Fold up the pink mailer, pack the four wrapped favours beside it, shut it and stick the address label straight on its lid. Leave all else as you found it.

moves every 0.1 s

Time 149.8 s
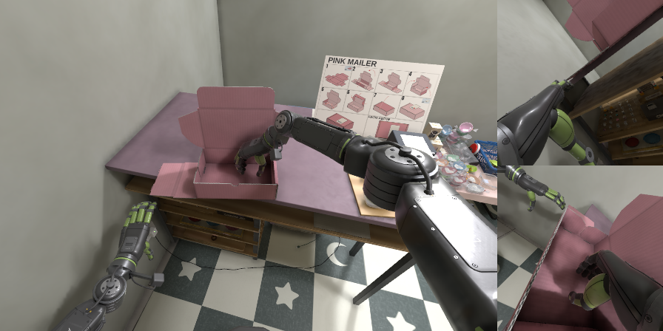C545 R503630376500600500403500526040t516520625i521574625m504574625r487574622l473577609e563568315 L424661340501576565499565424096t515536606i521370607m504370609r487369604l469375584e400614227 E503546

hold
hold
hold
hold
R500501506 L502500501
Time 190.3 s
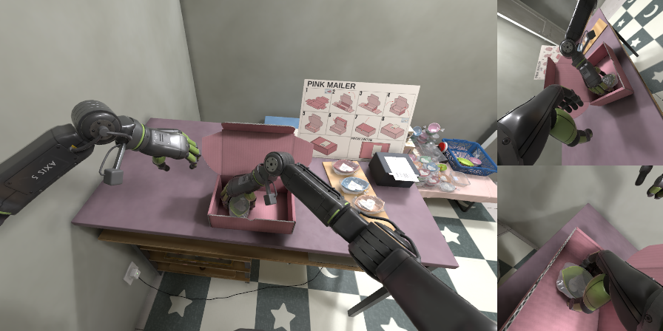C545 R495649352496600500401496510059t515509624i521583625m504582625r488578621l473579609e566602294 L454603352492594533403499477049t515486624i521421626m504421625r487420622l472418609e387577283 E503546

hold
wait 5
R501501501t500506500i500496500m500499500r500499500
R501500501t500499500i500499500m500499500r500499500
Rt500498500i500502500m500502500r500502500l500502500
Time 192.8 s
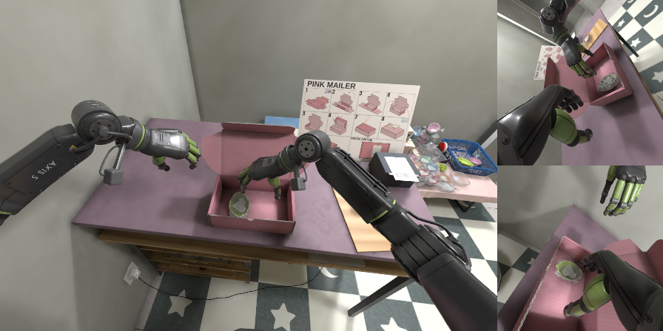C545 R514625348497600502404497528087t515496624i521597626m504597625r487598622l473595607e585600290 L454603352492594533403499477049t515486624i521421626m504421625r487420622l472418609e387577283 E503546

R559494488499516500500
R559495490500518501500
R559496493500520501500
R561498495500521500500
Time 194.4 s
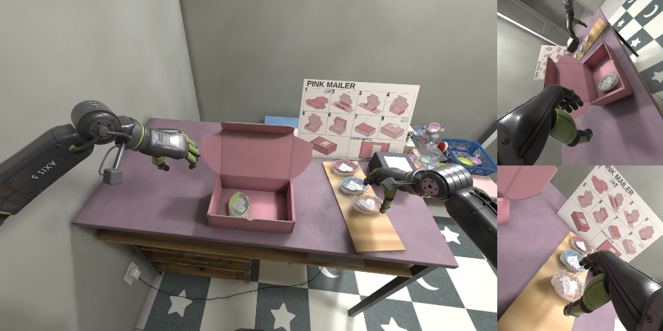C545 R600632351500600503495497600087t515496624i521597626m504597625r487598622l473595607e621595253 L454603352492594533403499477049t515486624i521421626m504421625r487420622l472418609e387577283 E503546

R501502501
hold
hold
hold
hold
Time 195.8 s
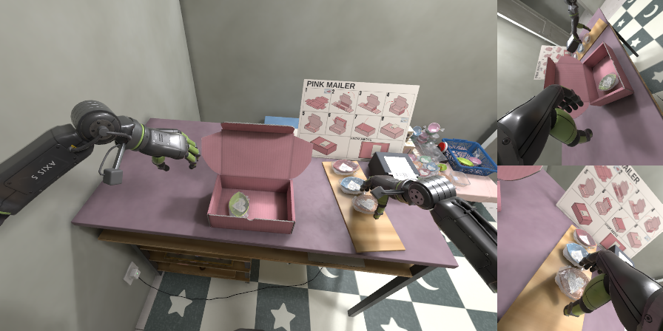C545 R600642352500600504500496600087t515496624i521597626m504597625r487598622l473595607e618599253 L454603352492594533403499477049t515486624i521421626m504421625r487420622l472418609e387577283 E503546

R501519501
R501519499497500500500 L502502502
R502518499i500496501
Ri500493501
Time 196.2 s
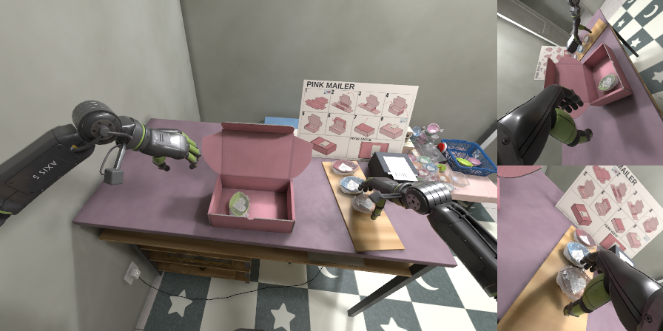C545 R600645354500600509500491600090t515496624i521604624m504597625r487598622l473595607e618601253 L454603353492594533403499477049t515486624i521421626m504421625r487420622l472418609e387578285 E503546

Ri500491502
Ri500489502
Ri501488503
Ri501487503
Ri500486503
Rt500505500i500485502m500494500r500495500l499494502
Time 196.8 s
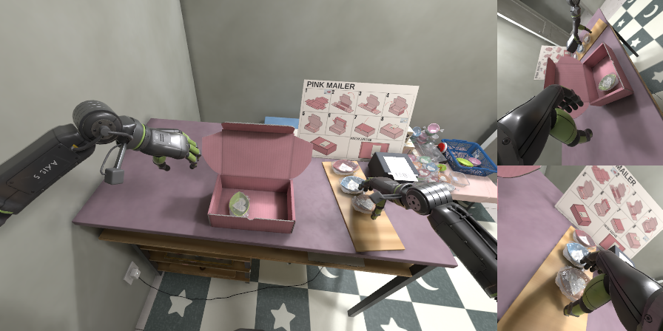C545 R601645354499600509500491600089t515496624i521603624m504597625r487598622l473595607e618601253 L454603353492594533403499477049t515486624i521421626m504421625r487420622l472418609e387578284 E503546

R501516498t500511500i500482501m500488500r500489500l499487502
R501516499t500511500i500483501m500488500r500489500l499487501
Rt500510500i500482502m500488500r500489500l500491500
R501517497t500511500i500481502m500488500r500488500
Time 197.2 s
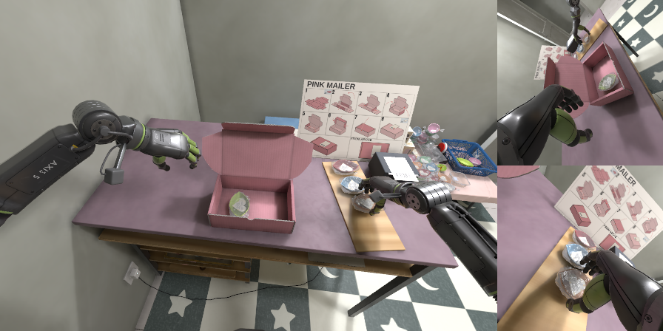C545 R601644355499600509500491600070t515507625i521600623m504584625r488586622l473580609e618601253 L454603353492594533403499477049t515486624i521421626m504421625r487420622l472418609e387578284 E503546

Rt500498500i500481502m500501500r500489500l500497500
R501513496i500481502r500495500
R499494493493498499500m500501499r500497500
R496473490494496499500
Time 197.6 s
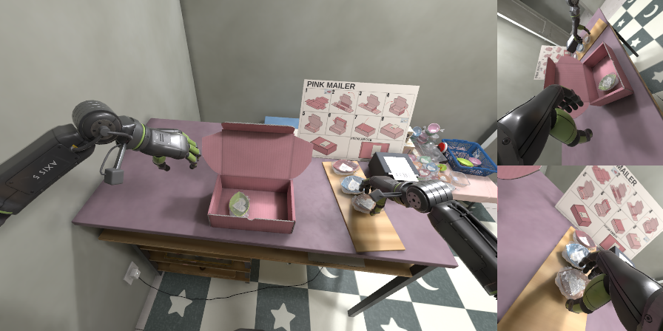C545 R600644354499600508500492600069t515505625i521593625m504585626r488576622l473577609e618600253 L454603352492594533403499477049t515486624i521421626m504421625r487420622l472418609e387578284 E503546

R490457487498491500500i500488500
R482457481500485500500t500504500i500501500m500498500r500503500l500504500
R471469479500481500500i500496500m500495500r500500499l499500500
R462479482500478501500t500511500i500497500r500499500l500499500
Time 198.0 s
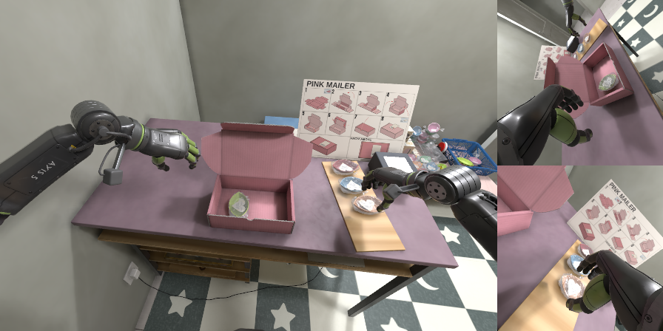C545 R591626345500600506480494598058t515508625i521579626m504582625r488576622l472579609e624592250 L454603352492594533403499477049t515486624i521421626m504421625r487420622l472418609e386577283 E503546

R454489490500476501500t500512500i500495500m500495500
R448496497499475500500t500505500m500495500
R444500501499475500500t500505500m500495500
R443501503499475500500t500504499i500497499m500499500
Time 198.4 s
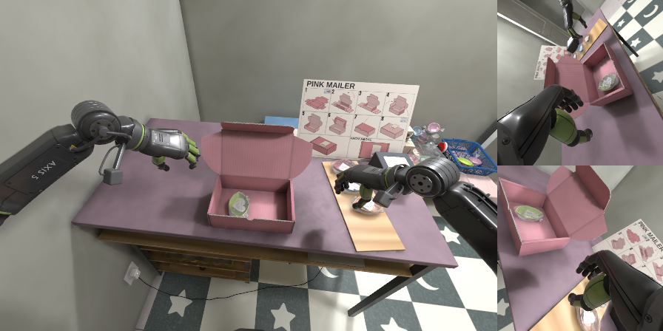C545 R572623342498600505450494586044t515517625i521574626m504576625r488575622l473577609e620594257 L454603352492594533403499477049t515486624i521421626m504421625r487420622l472418609e387577283 E503546

R443501503499475500500t500502500i500500499m500499500
R444501503499476500500i500501500
R444503504499476500500
R446504506499476500500
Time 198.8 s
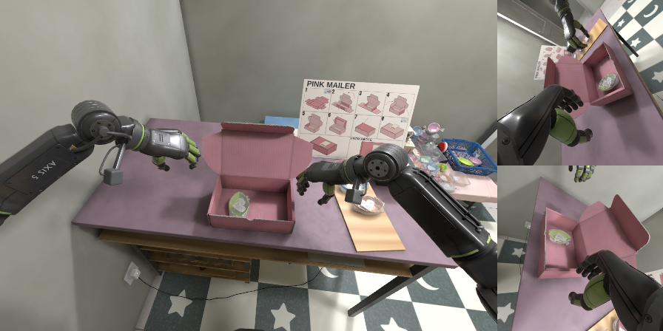C545 R544623343497600503419496559041t515519625i521575625m504575625r488574622l473577609e609598272 L454603352492594533403499477049t515486624i521421626m504421625r487420622l472418609e387577283 E503546

R449506509500475500500
R453509513500474500500
R456512516500474500500
R460512516500476501500
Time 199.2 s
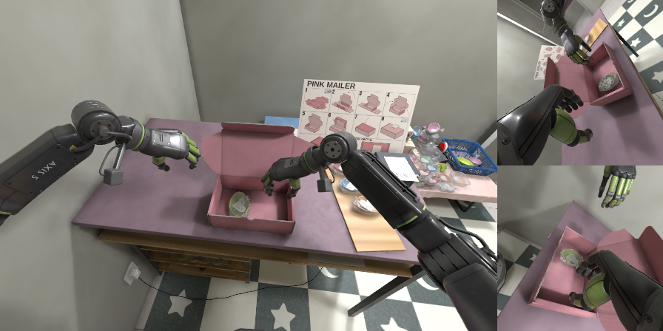C545 R522626348497600501403497523041t515519625i521575625m504575625r488574622l473577609e592598288 L454603352492594533403499477049t515486624i521421626m504421625r487420622l472418609e387577283 E503546

R476508510500485501500
hold
hold
hold
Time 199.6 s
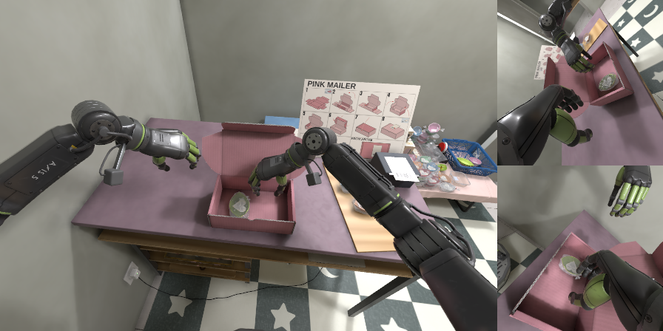C546 R516628350497600500401497510041t515519625i521575625m504575625r488574622l473577609e586597292 L454603352492594533403499477049t515486624i521421626m504421625r487420622l472418609e387577283 E503546

R501502502500500500500
hold
R510500499500506500500t500488500i500512500m500512500r500512500l500511500
R527495492500516500500t500477500i500523500m500522500r500518501l500519497
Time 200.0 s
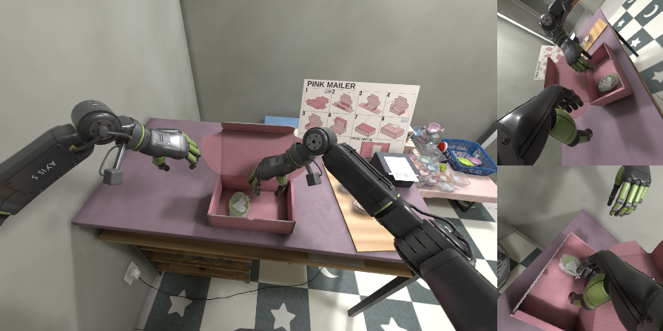C545 R518627350497600501401497513046t515517625i521577625m504577625r488577622l472580610e587597291 L454603352492594533403499477049t515486624i521421626m504421625r487420622l472418609e387577283 E503546

R540492488500523500500i500520500m500520500r500518500
R545492487500525500500r500513499
R547495490500525500500
R550498495500525501500l500501500
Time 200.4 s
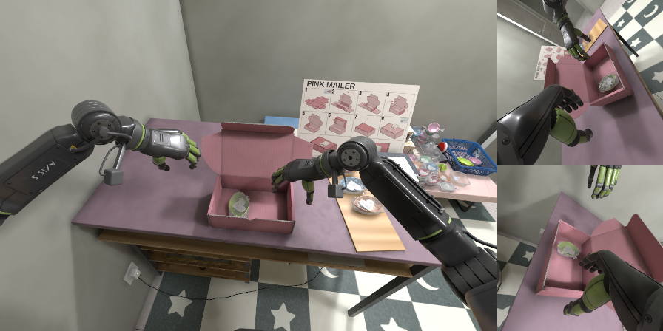C545 R533624345497600502410497544086t515496625i521597626m504597625r487596622l473596606e604599278 L454603352492594533403499477049t515486624i521421626m504421625r487420622l472418609e387577283 E503546

R554500498500524501500l500501500
R557501499500524501500l500502499
R558502499500524500500
R558502499500524500500
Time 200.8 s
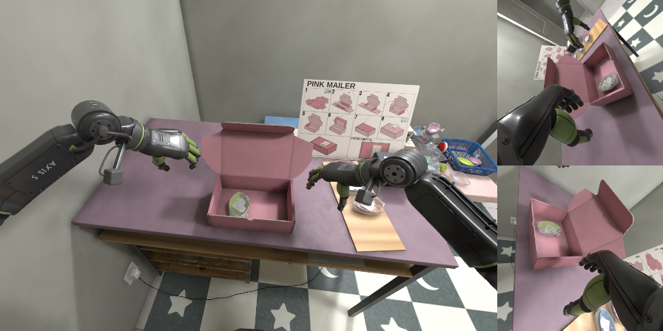C545 R560623343497600504436495576087t515496625i521597626m504597625r487598622l473596606e617596263 L454603352492594533403499477049t515486624i521421626m504421625r487420622l472418609e387577283 E503546

R557502500501523500500
R556503501501523500500
R553507505500523500500
R549513511499523500500
